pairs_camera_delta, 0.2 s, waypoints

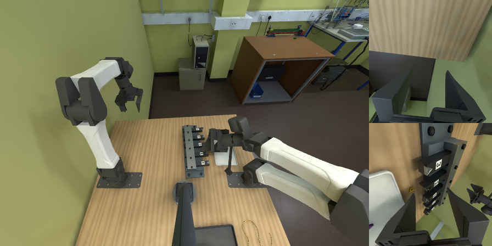R 113 136 629, -70 16 69, -71 -18 -68, 75. L -294 -70 711, -2 56 83, -100 -1 -2, 75. Camera 637, 0 -60 -80

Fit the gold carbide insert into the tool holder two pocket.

R: position x=+5 y=+4 z=+0 rotation rx=-1.8 ry=+1.6 rz=-0.2 grip=-37 | L: position x=+0 y=+0 z=+0
